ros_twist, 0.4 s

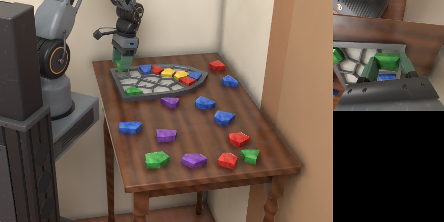R 470 -38 838, -14 12 -98, 63 77 0, 54. Base. Camera -1126 -833 1680, 81 31 -50, 38 -93 3

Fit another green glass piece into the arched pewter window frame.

twist: {linear: {x: -0.001, y: 0.001, z: -0.004}, angular: {x: -0.01, y: 0.00, z: 0.01}}
gripper: {position: 0.046}
cmd_vel: {linear: {x: 0.000, y: 0.000}, angular: {z: 0.000}}
